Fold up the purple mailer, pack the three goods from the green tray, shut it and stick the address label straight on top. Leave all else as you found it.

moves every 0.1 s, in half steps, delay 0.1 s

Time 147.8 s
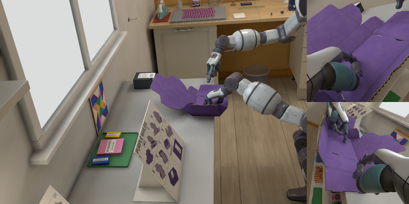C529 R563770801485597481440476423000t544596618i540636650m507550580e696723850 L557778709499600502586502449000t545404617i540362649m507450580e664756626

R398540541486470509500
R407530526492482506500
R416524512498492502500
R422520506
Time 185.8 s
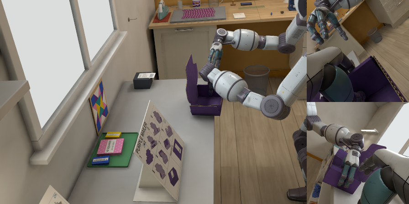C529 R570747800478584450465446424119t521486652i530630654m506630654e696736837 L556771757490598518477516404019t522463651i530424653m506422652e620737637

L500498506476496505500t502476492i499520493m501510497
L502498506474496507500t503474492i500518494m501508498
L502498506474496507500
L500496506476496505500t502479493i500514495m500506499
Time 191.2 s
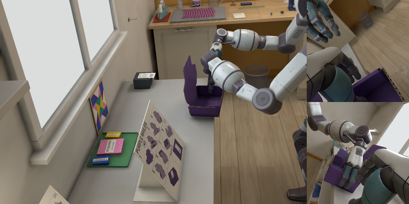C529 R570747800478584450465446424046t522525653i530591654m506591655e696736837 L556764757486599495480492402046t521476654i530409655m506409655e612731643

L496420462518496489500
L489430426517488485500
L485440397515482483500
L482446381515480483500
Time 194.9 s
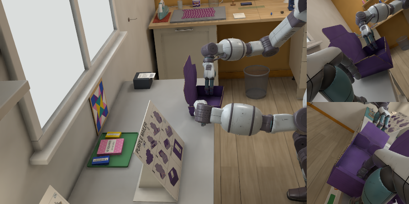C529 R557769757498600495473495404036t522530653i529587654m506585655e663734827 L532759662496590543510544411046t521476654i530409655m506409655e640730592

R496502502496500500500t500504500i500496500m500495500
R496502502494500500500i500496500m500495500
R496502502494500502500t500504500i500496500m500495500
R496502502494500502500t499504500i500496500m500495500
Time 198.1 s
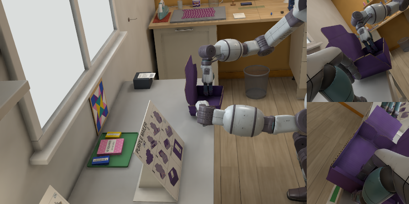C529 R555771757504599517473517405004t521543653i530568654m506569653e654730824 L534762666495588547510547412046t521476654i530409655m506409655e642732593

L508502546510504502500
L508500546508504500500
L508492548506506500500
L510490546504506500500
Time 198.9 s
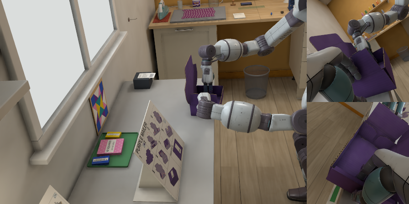C529 R555771757504599517473517405004t521544653i530568654m506569653e654730824 L539758686499585553502553415046t521476654i530409655m506409655e641737602

L506484546490512500500
L508486550488512501500
R500516500 L508498554484512501500i501494501
L509506556482514501500i501489502
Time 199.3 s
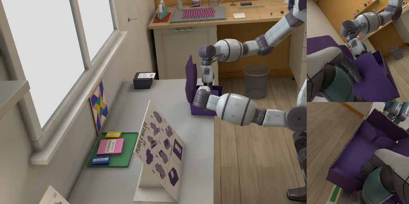C529 R555771757504598517473517405005t521543654i530567654m506569653e654730824 L541755694502589546495546411041t521476654i529418653m506410655e635735604

L506518554478516501500i501488502
L504528544472516503500i500491501
L499536530470512505500i500494500
L499540516470508505500i500501500
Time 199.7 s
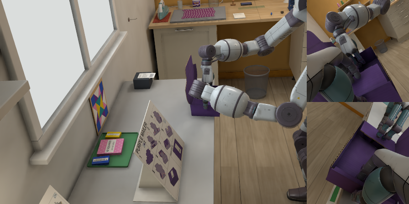C529 R555771757504599517473517405005t521543653i530567654m506569653e654730824 L542759704505596529484530406048t521476654i530405655m506410654e627732609

L498542510472506505500i500504499
L498542508472506505500
L498544508474506505500t500497499m499499500
L496538506476504505500i500501500
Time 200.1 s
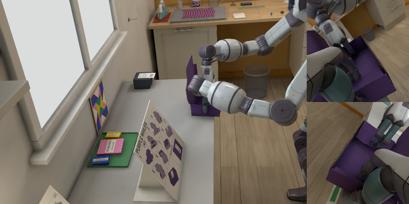C529 R555771757504599517473517405005t521543653i530567654m506569653e654730824 L542767705502600509479509403049t521477654i530408654m506408655e622729612

L496526502484502503500
Lt501496500m500501500
Lt501493500i500503500m501503500
Lt501489498i500506499m501504499
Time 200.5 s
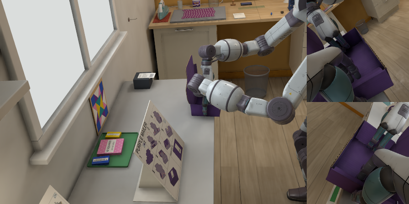C529 R555771757504599517473517405005t521543654i530567654m506569653e654730824 L542771705500600500477500403048t521476653i530408654m505408654e619728614

Lt501486498i499508499m501505499
L498502500498500500500t501477495i499513497m500508498
L496500500494502500500t502470492i499517496m500509497
L496500500492502502500t502471492
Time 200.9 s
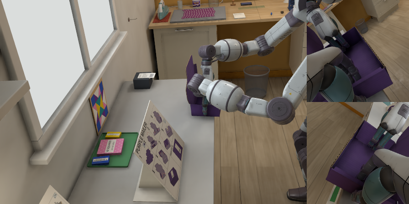C529 R555771757504598517473517405005t521543654i530567653m506569653e654730824 L542772704500600498477498403035t522471653i529416653m506414653e619728614

L496498504494502502500t502470491i500513497m500507499
L498498506494502502500t502472492i500510498m500506500
L498496504494502502500i500511497
L496496502492502500500t502471491i500513497m500506499
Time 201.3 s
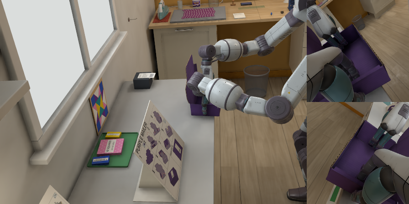C529 R555771758504598517473517405005t521543654i530567653m506569653e654730824 L541771703498600493476492403022t522464652i529422652m506421652e617727614

L496498500492502500500i500514496
L496498500492502502500
L496500498492502502500m500506498
L494500496490502502500
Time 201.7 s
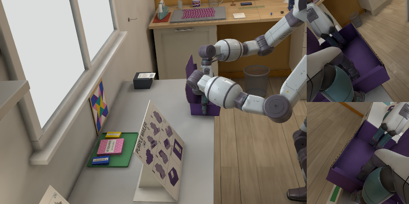C529 R555771758504599517473517405005t521543654i530567653m506569653e654730824 L541771702497599488474488404020t522462652i529423653m506422652e616725614

L494500496
L494498494504500498500
L496498494516500495500t501473490i500516496m500509498
L496500494524500493500
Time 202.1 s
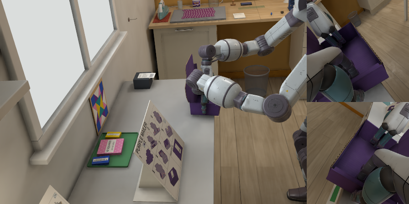C529 R555771758504599517473517405005t521543654i530567653m506569653e654730824 L540770701497599489474488404013t522458652i529425652m506424652e615725614

L496500496526500493500
L498500498526500493500t501477491i500512496m500505499
L498500500524500493500i500513495
L498502502516500495500i500514495m501506499
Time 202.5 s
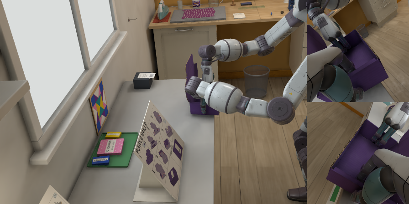C529 R555771758504599517473517405005t521543654i530567653m506568652e654730824 L540770700502600507474507404004t522453650i529429653m506428652e619727612

Lt501477491m501507497
hold
Lm500507497
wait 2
L500504506492502502500t501481493i500511495m500506497
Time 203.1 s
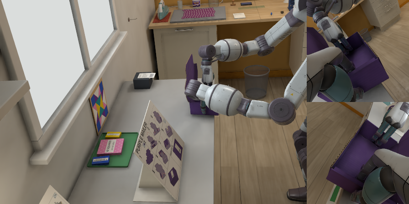C529 R555771758504598517473517405005t521543654i530567653m506568652e654730824 L539770700503599511474512404004t521453651i530430653m506429652e620728612

L502508508484502505500t500484495i500509496
L502508510482500505500t500487496i500508497m501505498
L502510510482500505500t499488497i500507498m501504499
L500510510480500505500i500505498
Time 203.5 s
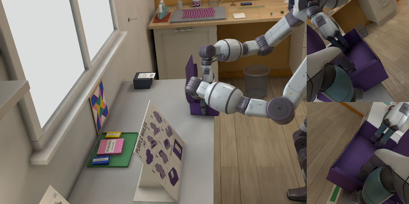C529 R555771758504598517473517405005t521543654i530567653m506568652e654730824 L540771700501600502474502404004t521454651i530430653m506430652e618727613

L500510510480500505500t499488496m500503498
L500514510480500505500t499488496i499504499m500502499
L500516508482502505500t499489496i499503499
L500516506488502503500
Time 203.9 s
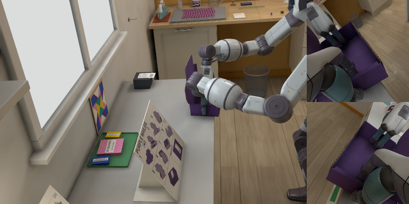C529 R555771758504598517473517405005t521543654i530567653m506568653e654730824 L540772701497599488474488404005t521456652i530431652m506430652e616725614

Li500502499
hold
hold
R490506504 L488502507500498500500
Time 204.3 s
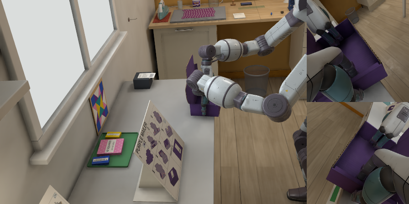C529 R555772758504598517473517405005t521543654i530567653m506568653e654730824 L540773701495598483474482405005t521456652i529431652m506431652e614725615

R478496511500498500500 L477496513
R457492520500496502500 L461494520500496500500t500488497m500503499
R441490525500492502500 L451494524500494500500
R433492527500492500500 L447496528500492500500
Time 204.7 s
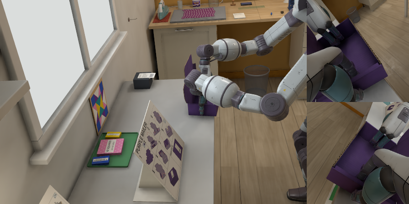C529 R551771760503598517474517405005t522543654i530568654m506569653e651729824 L535772703496598483475483405005t520456652i530430652m506430652e612724618

R431498529500492500500 L447500528500492500500i500504499m500505498
R429502529500492500500 L445502531500492500500
R427502529500492500500 L445502531500492502500
R431504529500492500500 L449504528498492502500t501488496
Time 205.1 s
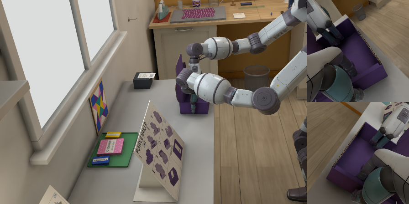C529 R536769766503599517479517404005t522544654i530568654m506569653e639723820 L524771709497599483481483403005t520456652i530430653m506430652e605720628

R439506525500492502500 L455506526498494502500i500504499
R453508520502494502500 L463508522500496502500
R467510514502496502500 L475510515500496500500
R482508507t501516494i499491496m500496498 L488508509
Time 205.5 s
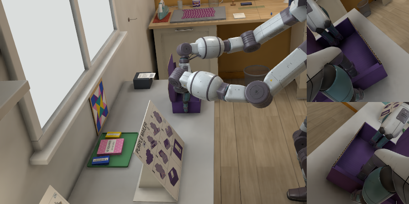C529 R523770772502599517484517403005t522544654i530568654m506569653e629717815 L514772714498598483485482403005t521456652i530430653m506430652e599716637

L496504502
L500504502500500502500
hold
Rt501513496i500494498m500497499 Lt500491497i500503499m500504498
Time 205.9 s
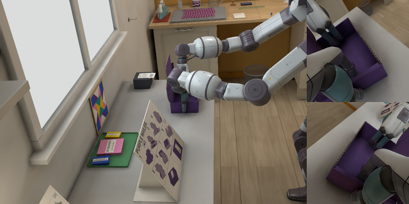C529 R521771773501599517485517403005t521543653i529568653m506569653e627716813 L512773715498598483486482403005t521456652i530430653m506430652e598715640

Rt500504499i500498499m500499500 L500504500t500497499i500501500m500501499
Rt500499500i500501500m500501500 Lt500501500i500499500m500499500
hold
Ri500501500m500501500 Li500498500m500499500
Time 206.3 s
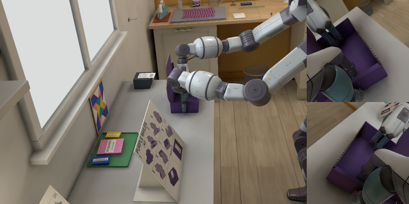C529 R521771773501599517485517403008t521541654i529569653m506570653e627716814 L512773715498598483486482403008t521458653i530429653m506429652e598715639

Rt500500499i500501500m500502500 Lt500501500m500498500
Rt500498500i500503500m500504500 Lt500503500i500496500m500496500
Rt500494500i500509501m500508501 Lt500508500i500492501m500491501
Rt501490500i500513501m500511501 Lt501512500i500488501m500488502
Rt501490500i500514501m500513501 Lt501512500i500486501m500487502
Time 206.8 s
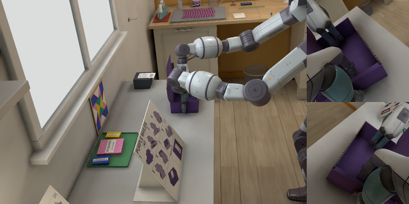C529 R521771773501598517485517403014t521539653i529573654m506574653e627716814 L512773715498598483486482403015t521461653i530425653m506425652e598716639

Rt500490500i501512501m500513501 Lt500512501i500486501m500487502
Rt500491500i501511500m500512501
Rm500507500 Lt500505500i500493500m500494500
Li500494500
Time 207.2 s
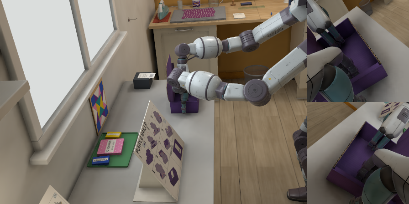C529 R521771773501598517485517403042t521527653i530589655m506590655e627716814 L512773715498598483486482403045t521475653i530410654m506409655e598715639

hold
Li500495501
Li500495501
Li500495501
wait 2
Li500495501
hold
R500496500498500500500 L502500502500500500500
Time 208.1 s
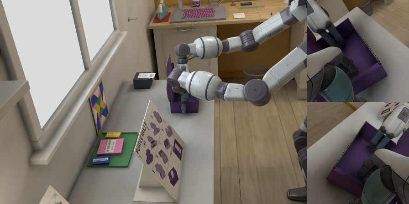C529 R521771773501598517485517403049t521523653i530593654m506593654e627716813 L512773715498598483486483402049t521477653i530407654m506407654e598715639

R504472502492500500500 L504474500508498500500
R508444506484502501500 L506446498514496499500e505496470
R510428510480504503500 L508428494518496497500i500502499
R515430513480506503500 L510426492520496497500i500504499
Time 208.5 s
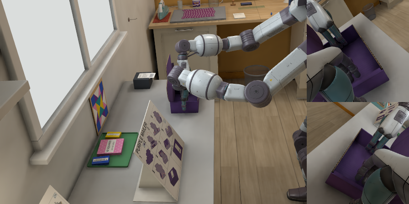C529 R521763773500600510484509402049t521523653i530593654m506593654e629716816 L513765715498599489488489401052t521477653i530403655m506407654e599716636

R519434527482516503500 L511432475520484497500
R520430543482530503500 L506428458518470497500
R523430561484540503500 L505426440516460499500
R525436565486544503500 L507434434516456499500
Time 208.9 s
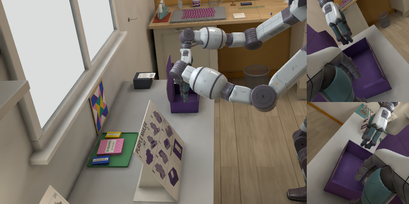C529 R525750778498600498472498404049t521523653i530593654m506593654e636717823 L514751711500600502499502400050t521477653i530406654m506407654e603717626

R518460543490530502500 L506460454510470500500
L503488482
hold
hold
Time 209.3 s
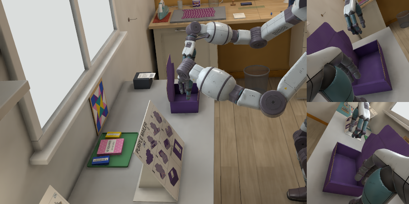C529 R529740786495600492453490412049t521523653i530593654m506593654e645718831 L516741702498600509520509402050t521477653i530407654m506407654e609719616

hold
hold
R504498500 L504496498
R504500500 L504498498
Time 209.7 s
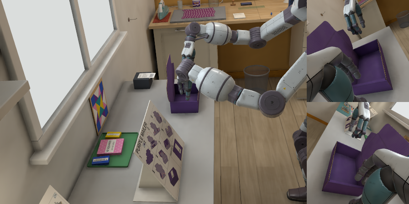C529 R528741786495600492453491412049t521523653i530593654m506593654e645718831 L515742702498600508520509402050t521477653i530407654m506407654e609719616

hold
hold
hold
hold
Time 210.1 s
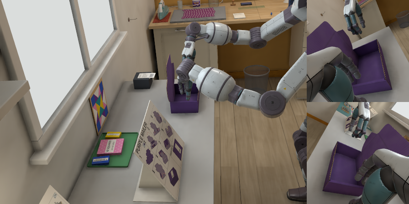C529 R528741786495600492453491412049t521523653i530593654m506593654e645719831 L516742701499600508520508402050t521477653i530407654m506407654e609719615

R526464505496508502500 L527462479504490502500
R553430510492516504500 L552424456510480504500
R569410519490522508500e570510541 L561406431514476505500
R571414523488526509500 L558414419516474503500
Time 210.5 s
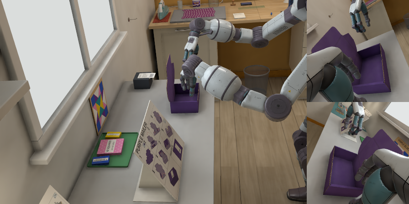C529 R534731788492599489447486417049t521523653i530593654m506593654e651719835 L522731696495599513529513405050t521477653i530407654m506407654e614720608

R565420529486528509500 L548422412516472503500
R560422531486528509500 L542424412514472505500
R562422531486528509500 L544424414514472505500
R564420531486528511500 L548420416514472505500
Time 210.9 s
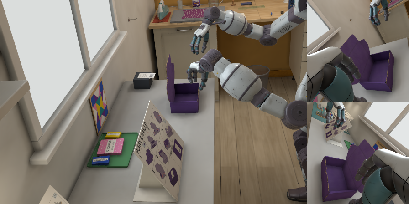C529 R548713793482597483432475431049t521523653i530593654m506593654e667721843 L532714678487597521547525415050t521477653i530407654m506407654e628720590

R565418529488528511500e569502525 L552418415514472507500e573490435
R565418527490528510500e563502519 L552418415512472509500e573490441
R563420525491528512500e563504515 L550422420512472509500e574492447
R557428523491526512500e556506509 L545426428512472509500e568494457
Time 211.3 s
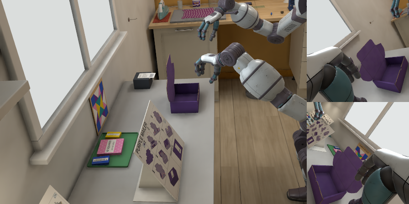C529 R560698798471594481423465446049t521523653i530593654m506593654e682721849 L541698662477594527559535428050t521477653i530407654m506407654e644718576

R537456514494518508500 L528454455508482506500
L509482484502492502500
R496502502
hold
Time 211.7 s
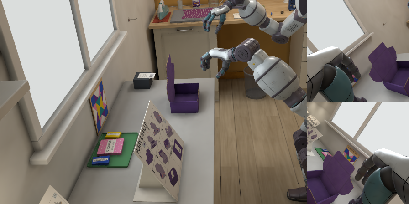C529 R568687801462590481420457459049t521523653i530593654m506593654e690722850 L547687653469590529567543439050t521477653i530407654m506407654e654718570

hold
hold
Re509486514
Re522462535
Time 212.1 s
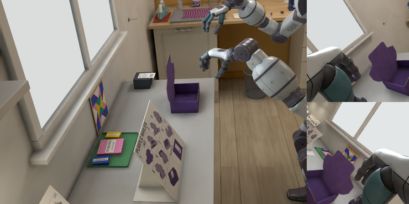C529 R567687801462591481419458458049t521523653i530593654m506593654e690722850 L547687653469591529567542439050t521477653i530407654m506407654e654718570

Re530444549
Re532438551
Re530436547
Re528434545
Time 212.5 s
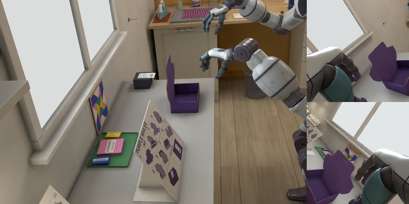C529 R567688802463591482419458458049t521523653i530593654m506593654e695711859 L546688653469591529567542439050t521477653i530407654m506407654e654718570

Re526430541
Re526428539
R498498500e522426537 L500500500
Re520428533
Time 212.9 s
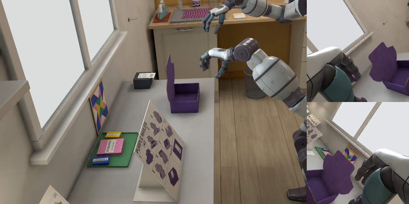C529 R567687802463591482419458458049t521523653i530593654m506593654e701696868 L547687653469591529567542439050t521477653i530407654m506407654e654718570

Re517428529
Re515426525
Re513428523
R500500500e511432520
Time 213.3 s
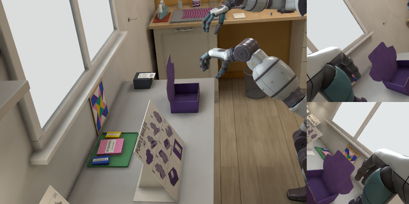C529 R567687802463591482419458458049t521523653i530593654m506593654e704681875 L547688653469591529567542439050t521477653i530407654m506407654e654718570

R500502498e509438516
Re507442512
Re504450510
Re504456508
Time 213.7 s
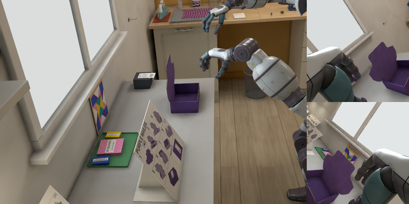C529 R567687801462591482419458459049t521523653i530593654m506593654e706667878 L547688653469591529567542439050t521477653i530407654m506407654e654718570

Re502462506
R500496500e500466504
Re500472504
R500500500500498500500e502474504
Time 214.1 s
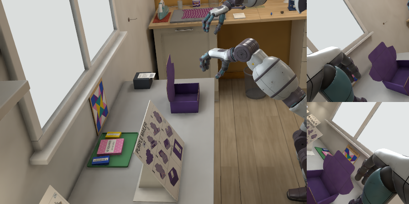C529 R567688801462591481419458459049t521523653i530593654m506593654e706659880 L547688653469591529567542439050t521477653i530407654m506407654e654718570

R500498500e500478502
Re500482502
hold
Re502484502
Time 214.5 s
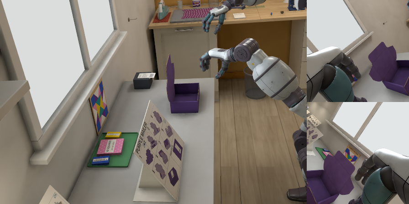C529 R567687802463591481419458458049t521523653i530593654m506593654e706654880 L547688653469591529567542439050t521477653i530407654m506407654e654718570

hold
Re498484500
R500504498
hold
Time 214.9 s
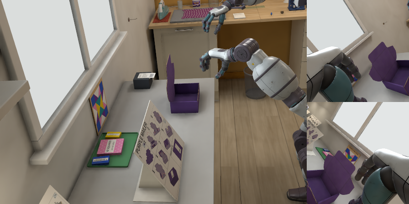C529 R567688802463591481419458458049t521523653i530593654m506593654e706651880 L547688653469591529567542439050t521477653i530407654m506407654e654718570

Re498486500
hold
hold
hold
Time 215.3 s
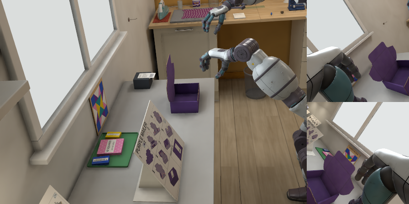C529 R567687802463591481419458458049t521523653i530593654m506593654e706649881 L547688653469591529567542439050t521477653i530407654m506407654e654718570

Re500490500
hold
hold
Re498490500
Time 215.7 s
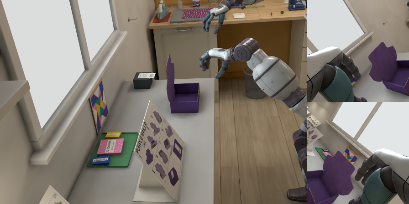C529 R567687802462591481420458458049t521523653i530593654m506593654e706648881 L547687653469591529567542439050t521477653i530407654m506407654e654718570

hold
hold
hold
Re500488502
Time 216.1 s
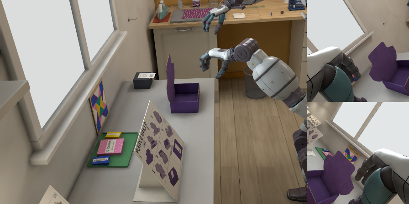C529 R567687802463591481419458458049t521523653i530593654m506593654e706646881 L547688653469591529567542439050t521477653i530407654m506407654e654718570

hold
hold
hold
hold
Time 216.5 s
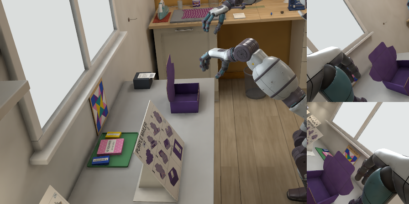C529 R567687802462591481419458458049t521523653i530593654m506593654e706645881 L547687653469591529567542439050t521477653i530407654m506407654e654718570

hold
hold
B501500502
B508503510
B520507523
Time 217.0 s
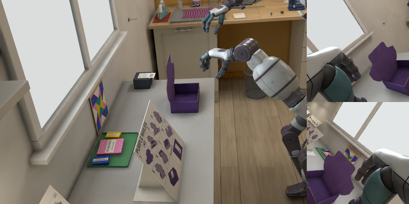C529 R566687801462591481420458458049t521523653i530593654m506593654e706645881 L547687652469591528567542439050t521477653i530407654m506407654e654718570

B532511538
B543515551
B551519562
B557522569
